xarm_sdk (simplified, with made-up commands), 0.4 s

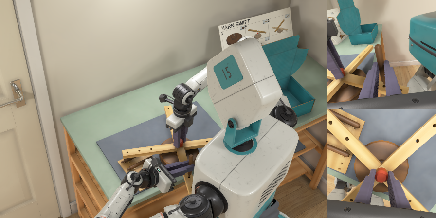R 381 -129 842, 0 0 -100, -2 -100 0, 29. L 256 -18 899, -25 -91 -33, -97 26 0, 13. Base. Camera -338 911 2284, 43 -56 -71, -77 -63 3
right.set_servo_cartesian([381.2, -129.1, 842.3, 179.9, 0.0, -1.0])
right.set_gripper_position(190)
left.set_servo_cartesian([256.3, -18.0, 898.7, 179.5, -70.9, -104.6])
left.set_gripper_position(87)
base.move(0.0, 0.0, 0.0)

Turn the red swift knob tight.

right.set_servo_cartesian([381.2, -129.1, 842.3, 179.9, 0.1, -51.6])
right.set_gripper_position(0)
left.set_servo_cartesian([256.4, -18.1, 898.7, 179.5, -70.9, -104.6])
left.set_gripper_position(0)
